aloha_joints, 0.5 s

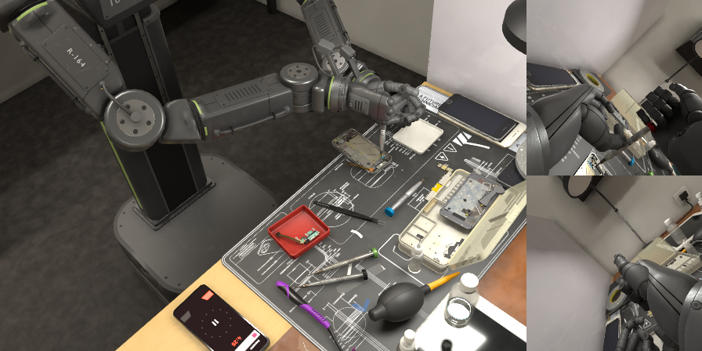R joints 46 0 -81 73 133 43 4, 565 209 160, 40 91 -5, 92 -40 0, 0, tips 46 84 65, 19 39 47, 4 38 45, -11 35 39, -24 37 53. L joints 5 37 -36 95 95 25 31, 555 189 87, 68 -73 0, -73 -68 0, 12, tips 14 -22 91, 14 -57 91, 5 -36 62, -8 -33 55, -18 -33 50. Torso joints 705. Base. Camera 937 -415 763, -53 39 -75, 69 72 -11
[0.090, 0.654, -0.623, 1.653, 1.659, 0.429, 0.540, 0.15, 0.014, -0.022, 0.091, 0.014, -0.057, 0.091, 0.005, -0.036, 0.062, -0.008, -0.033, 0.055, -0.018, -0.033, 0.050, 0.805, 0.001, -1.413, 1.281, 2.319, 0.742, 0.066, 0.00, 0.046, 0.084, 0.065, 0.019, 0.039, 0.047, 0.004, 0.038, 0.045, -0.011, 0.035, 0.039, -0.024, 0.037, 0.053, 0.705, 0.000, 0.000, 0.000]

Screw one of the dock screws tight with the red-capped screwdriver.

[0.036, 0.490, -0.610, 1.713, 1.826, 0.597, 0.197, 0.15, 0.014, -0.022, 0.091, 0.014, -0.057, 0.091, 0.005, -0.036, 0.062, -0.008, -0.033, 0.055, -0.018, -0.033, 0.050, 0.804, -0.002, -1.413, 1.275, 2.316, 0.741, 0.069, 0.00, 0.046, 0.084, 0.065, 0.020, 0.041, 0.047, 0.004, 0.040, 0.044, -0.011, 0.037, 0.039, -0.024, 0.037, 0.053, 0.705, 0.000, 0.000, 0.000]
